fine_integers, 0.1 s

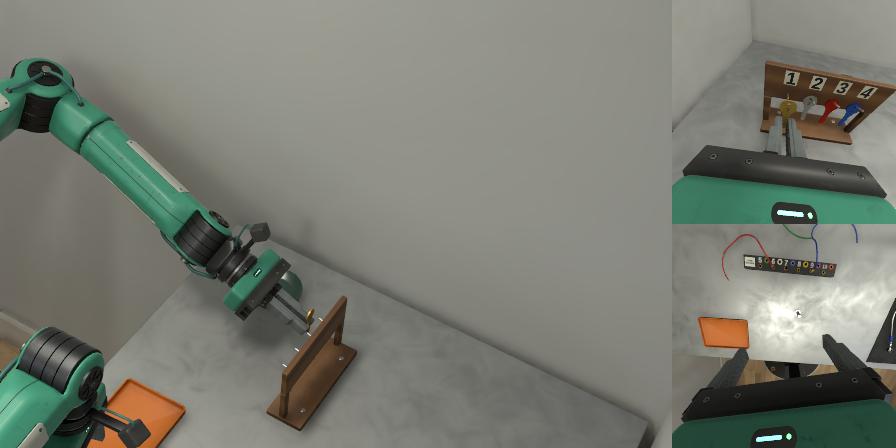R 556 -17 234, 0 0 -100, 0 -100 0, 110. L 727 436 59, 89 -25 -39, -27 -96 0, 7. Base. Camera 952 -682 1438, -12 69 -71, 96 25 8
55619,-1720,23398,31401,-4,-32,11000,72721,43646,5943,24767,-3364,16401,684,0,0,0

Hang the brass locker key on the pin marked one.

55626,-1724,23387,31397,-5,-53,11000,72952,43620,5929,24773,-3363,16401,0,-6,-9,0
